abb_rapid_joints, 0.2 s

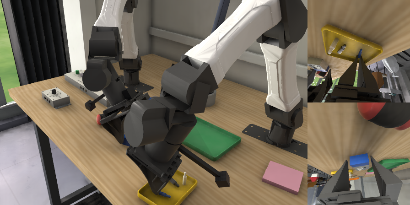R joints 36 23 101 42 59 -65, 352 -22 20, -14 54 -83, -97 -25 0, 64. L joints 13 26 96 45 68 -59, 449 177 18, 11 -41 -90, 97 26 0, 7. Camera 783 451 445, -67 -58 -46, -66 75 2
T_ROB_R: MoveAbsJ [35.8,23.3,101.2,41.8,58.5,-65.1], vmax, fine, tool0;
T_ROB_R: g_MoveTo 63.8;
T_ROB_L: MoveAbsJ [13.4,26.1,96.0,45.3,67.8,-59.0], vmax, fine, tool0;
T_ROB_L: g_MoveTo 6.7;

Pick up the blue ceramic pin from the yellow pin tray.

T_ROB_R: MoveAbsJ [35.8,23.3,101.2,41.8,59.0,-65.1], vmax, fine, tool0;
T_ROB_R: g_MoveTo 64.8;
T_ROB_L: MoveAbsJ [13.4,26.1,93.2,49.9,67.8,-59.0], vmax, fine, tool0;
T_ROB_L: g_MoveTo 2.1;
